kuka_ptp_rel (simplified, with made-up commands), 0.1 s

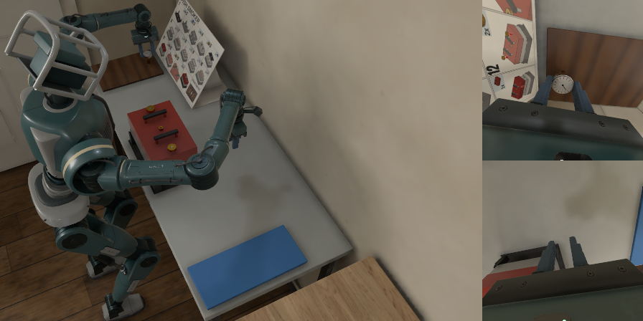R joints 100 35 -95 85 -82 91 50, 522 -175 996, 0 0 -100, -1 -100 0, 28. L joints 73 69 -80 65 86 -82 -102, 470 557 869, 0 1 -100, -99 13 0, 38. Torso joints 378. Base. Camera -24 -1195 2319, 31 55 -78, 89 -46 3

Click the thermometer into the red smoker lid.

L: PTP_REL {A1 1.06, A2 1.17, A3 0.48, A4 3.89, A5 -0.16, A6 -1.78, A7 2.69}
L: GRIP(28.3)
